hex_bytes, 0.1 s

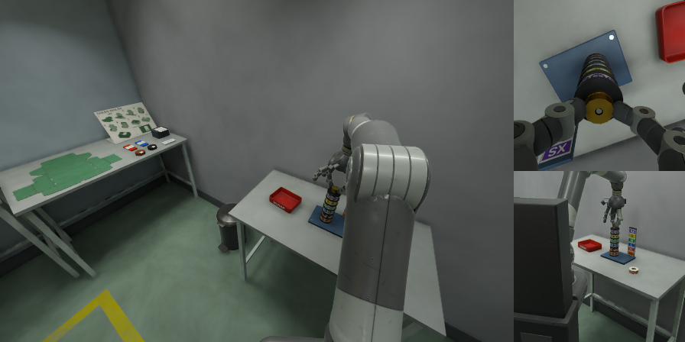R 351 514 610, -2 100 3, -51 -3 86, 24, tips 0 -25 175, 30 95 176, 0 22 177, -30 95 176. Base. Camera 1543, 0 57 82, 100 0 0

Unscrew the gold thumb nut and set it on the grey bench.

8008008007FF813596EFD800800800800800800800800800800800800800800800
